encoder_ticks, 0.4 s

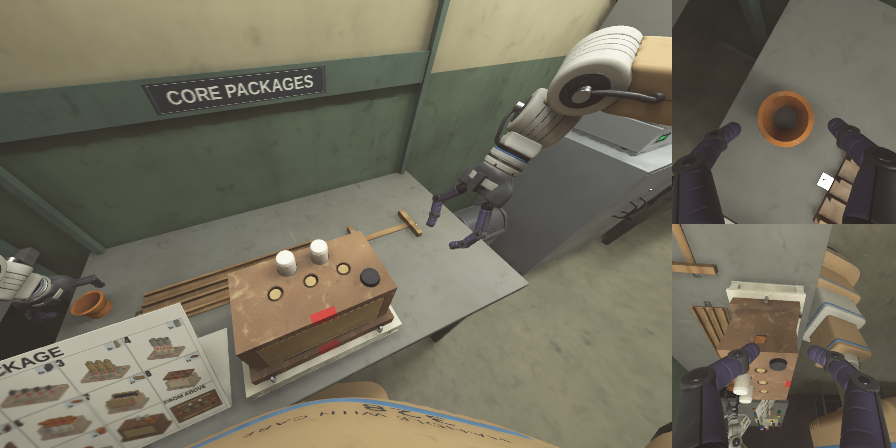R joints 116 45 -113 94 -71 39 -57, 383 -255 332, -15 39 -91, -94 -34 1, 50, tips 0 -34 146, 0 33 147. L joints 80 62 -125 56 -34 -2 -127, 417 683 96, 28 32 -91, 75 -66 0, 92, tips 0 55 146, 0 -54 146. Torso joints 579. Base. Camera 97 -5 688, 67 -6 -74, -8 -100 0
3371,2558,767,3120,1238,2497,1405,50,0,-34,146,0,33,147,2964,2751,628,2687,1660,2029,607,92,0,55,146,0,-54,146,579,0,0,2048

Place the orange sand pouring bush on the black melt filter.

3371,2562,766,3122,1237,2497,1402,50,0,-34,146,0,33,147,2965,2752,628,2691,1660,2026,607,92,0,54,146,0,-54,146,579,0,0,2048
